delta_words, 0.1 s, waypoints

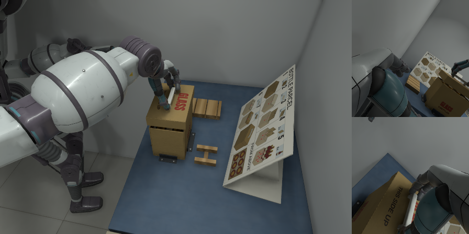R -39 537 624, 25 97 -5, 23 0 97, 80, tips 22 10 153, 30 113 155, 5 107 154. L -312 632 946, 47 28 -84, -88 24 -41, 119, tips 21 13 152, 30 -130 154, 6 -130 154. Camera 776, -2 72 70, 100 3 0

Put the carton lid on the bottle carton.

R right 2 down 27 near 1 tipnear 1 ccw 1 tipright 3 close 14t501513499i499489500m501498500 L right 1
